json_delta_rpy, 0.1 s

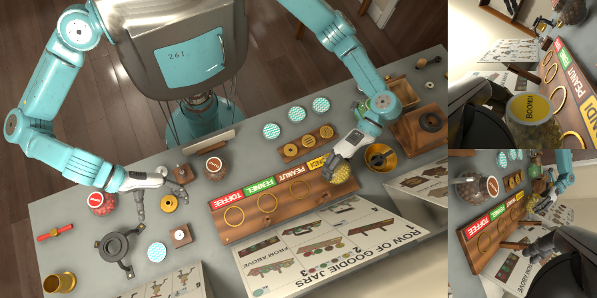R 505 -220 1041, 65 3 -76, -4 100 0, 96, tips 15 -12 123, 21 106 124, 4 106 125. L 563 276 924, 40 -26 -88, -19 91 -36, 75, tips 16 -2 124, 21 -92 125, 4 -93 126. Base. Camera 714 -87 1853, -34 8 -94, 37 93 -6

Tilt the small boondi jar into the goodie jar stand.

{"left": {"position": {"x": 0.0, "y": 0.9, "z": -4.8}, "grip": 0.63}}
